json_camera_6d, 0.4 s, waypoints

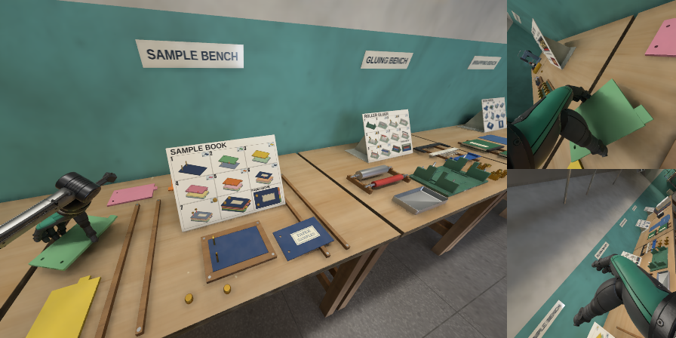R 303 -150 17, -52 -52 68, 85 -42 33, 96, tips 15 -12 123, 21 106 124, 4 106 125, -13 107 122, -28 104 102. L -544 207 525, -4 90 42, 100 8 -6, 96, tips 12 11 123, 21 -103 124, 4 -104 125, -12 -114 117, -28 -111 98. Base. Camera 1338, 1 -85 -53
{"right": {"position": [0.303, -0.150, 0.017], "rotation": [-0.118, -0.743, -0.659, 0.845, -0.423, 0.326], "gripper": 0.096, "thumb": [0.015, -0.012, 0.123], "index": [0.021, 0.106, 0.124], "middle": [0.004, 0.106, 0.125], "ring": [-0.013, 0.107, 0.122], "little": [-0.028, 0.104, 0.102]}, "left": {"position": [-0.544, 0.207, 0.525], "rotation": [0.089, -0.418, 0.904, 0.995, 0.078, -0.062], "gripper": 0.096, "thumb": [0.012, 0.011, 0.123], "index": [0.021, -0.103, 0.124], "middle": [0.004, -0.104, 0.125], "ring": [-0.012, -0.114, 0.117], "little": [-0.028, -0.111, 0.098]}, "base": [0.000, 0.000, 0.000]}

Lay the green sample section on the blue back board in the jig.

{"right": {"position": [0.303, -0.150, 0.017], "rotation": [-0.118, -0.743, -0.659, 0.845, -0.423, 0.326], "gripper": 0.096, "thumb": [0.015, -0.012, 0.123], "index": [0.021, 0.106, 0.124], "middle": [0.004, 0.106, 0.125], "ring": [-0.013, 0.107, 0.122], "little": [-0.028, 0.104, 0.102]}, "left": {"position": [-0.541, 0.191, 0.512], "rotation": [0.093, -0.417, 0.904, 0.995, 0.080, -0.065], "gripper": 0.085, "thumb": [0.013, -0.012, 0.127], "index": [0.021, -0.091, 0.126], "middle": [0.004, -0.096, 0.126], "ring": [-0.013, -0.114, 0.117], "little": [-0.028, -0.111, 0.098]}, "base": [0.000, 0.000, 0.000]}
